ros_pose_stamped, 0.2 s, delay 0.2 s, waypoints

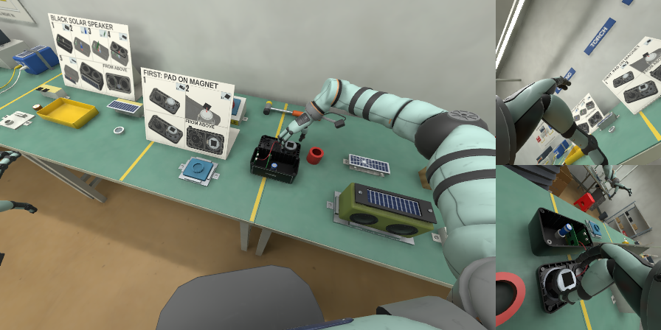R 566 -245 64, 7 1 -100, -18 98 0, 61, tips 12 3 105, 18 76 105, 3 76 105. L 426 452 171, 78 -25 -57, -55 18 -82, 81, tips 13 31 89, 18 -110 90, 4 -110 90. Base. Head -8 47. Camera 138 -11 553, 57 -10 -81, -15 -99 2
right_pose: {position: {x: 0.5661, y: -0.2452, z: 0.0638}, orientation: {x: -0.091, y: 0.995, z: 0.004, w: 0.036}}
right_gripper: {position: 0.0606}
right_thumb: {thumb_x: 0.0123, thumb_y: 0.0027, thumb_z: 0.1048}
right_index: {index_x: 0.0180, index_y: 0.0758, index_z: 0.1054}
right_middle: {middle_x: 0.0032, middle_y: 0.0759, middle_z: 0.1051}
left_pose: {position: {x: 0.4260, y: 0.4525, z: 0.1714}, orientation: {x: -0.521, y: 0.718, z: -0.374, w: 0.271}}
left_gripper: {position: 0.0806}
left_thumb: {thumb_x: 0.0127, thumb_y: 0.0310, thumb_z: 0.0891}
left_index: {index_x: 0.0176, index_y: -0.1101, index_z: 0.0895}
left_middle: {middle_x: 0.0039, middle_y: -0.1103, middle_z: 0.0904}
base: {forward: 0.0000, left: 0.0000, turn_left: 0.000}
head: {pan: -0.147, tilt: 0.818}

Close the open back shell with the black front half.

right_pose: {position: {x: 0.5665, y: -0.2461, z: 0.0616}, orientation: {x: -0.091, y: 0.995, z: 0.004, w: 0.036}}
right_gripper: {position: 0.0605}
right_thumb: {thumb_x: 0.0123, thumb_y: 0.0031, thumb_z: 0.1047}
right_index: {index_x: 0.0180, index_y: 0.0755, index_z: 0.1054}
right_middle: {middle_x: 0.0032, middle_y: 0.0754, middle_z: 0.1051}
left_pose: {position: {x: 0.4255, y: 0.4515, z: 0.1720}, orientation: {x: -0.525, y: 0.715, z: -0.372, w: 0.273}}
left_thumb: {thumb_x: 0.0120, thumb_y: 0.0301, thumb_z: 0.0903}
left_index: {index_x: 0.0180, index_y: -0.1089, index_z: 0.0905}
base: {forward: -0.0003, left: 0.0001, turn_left: 0.000}
